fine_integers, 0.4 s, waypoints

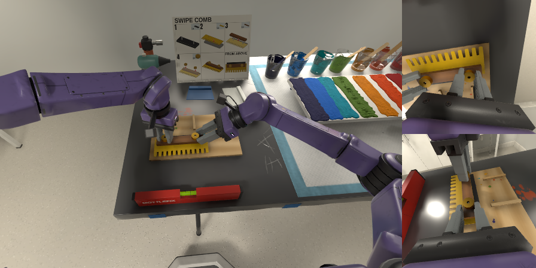R 521 -43 44, 0 82 -57, 100 -1 0, 27. L 523 78 50, 0 0 -100, 34 94 0, 24. Base. Head -5 52. Camera 125 -7 565, 61 -5 -79, -9 -100 0
52115,-4257,4385,-16482,-16373,-8554,2696,52266,7785,4985,5480,30928,30,2445,0,0,0,-873,9085

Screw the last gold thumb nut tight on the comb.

52127,-4285,4371,-16491,-16372,-8551,1703,52268,7794,4997,4909,31026,31,3445,5,0,-2,-855,9065
